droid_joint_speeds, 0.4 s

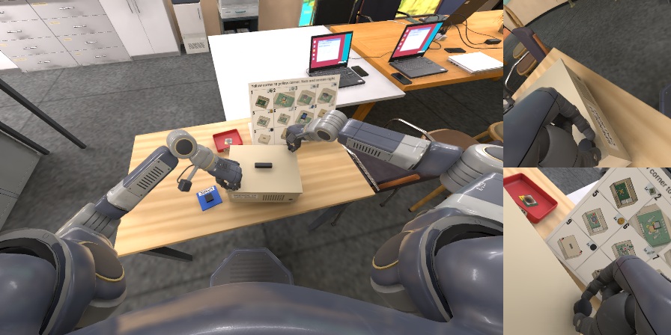R joints 52 80 -103 93 59 -46 34, 548 -181 129, -1 1 -100, 94 34 -1, 8, tips 15 32 124, 16 64 125, 7 45 63, -10 43 56, -22 42 51. L joints 49 49 -82 105 79 -81 -49, 366 60 131, 0 0 -100, 13 99 0, 5, tips 14 -30 124, 17 -54 123, 6 -45 63, -10 -43 55, -22 -42 51. Torso joints 585. Base. Head -2 57. Camera 103 -3 672, 54 -2 -84, -3 -100 0

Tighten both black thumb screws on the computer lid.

[-0.01, 0.00, -0.02, 0.05, -0.18, -0.08, 0.30, 1.00, -0.015, -0.006, 0.005, 0.001, -0.007, -0.003, 0.000, 0.000, 0.000, 0.000, 0.000, 0.000, 0.000, 0.000, 0.000, -0.02, 0.06, 0.08, 0.08, 0.06, -0.07, 0.09, 0.83, -0.002, 0.024, 0.000, -0.003, -0.032, 0.003, 0.000, 0.000, 0.005, 0.001, 0.003, 0.006, -0.001, 0.002, 0.003, 0.001, 0.000, 0.000, 0.000, 0.00, 0.00]
